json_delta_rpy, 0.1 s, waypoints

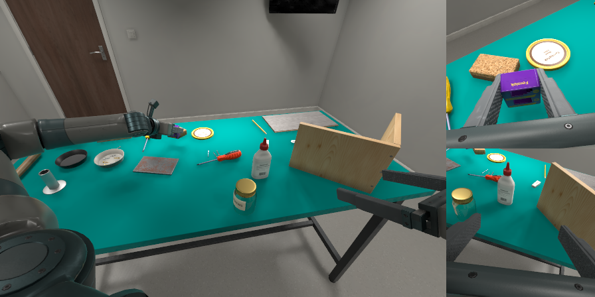R 544 -41 221, 49 71 -50, 83 -55 3, 128. L 635 662 88, 81 24 -54, 28 -96 1, 52. Camera 126 52 526, 67 46 -58, 56 -83 0

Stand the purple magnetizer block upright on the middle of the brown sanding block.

{"right": {"position": {"x": 0.0, "y": -0.4, "z": -0.2}, "rotation": {"roll": 0.1, "pitch": 0.0, "yaw": 0.0}}, "left": {"position": {"x": 37.2, "y": 52.6, "z": 0.8}, "rotation": {"roll": 0.2, "pitch": -0.4, "yaw": 6.0}, "grip": 0.33}}
